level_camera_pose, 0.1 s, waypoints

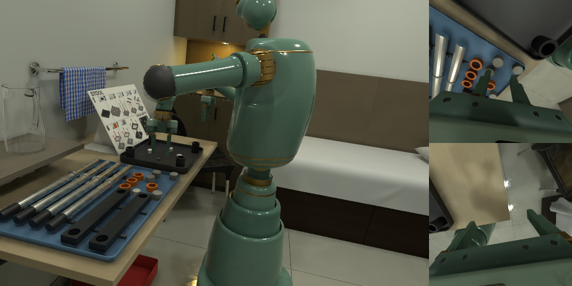R -12 332 1549, 0 100 0, 19 0 98, 110. L -162 367 1011, 2 98 -18, 99 0 14, 42. Base. Camera 1231, 3 29 96, 99 -11 0
R497583637500600500519500598110 L459592503502598482599500514042 B500500500

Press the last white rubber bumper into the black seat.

L453593478502600492595500531042
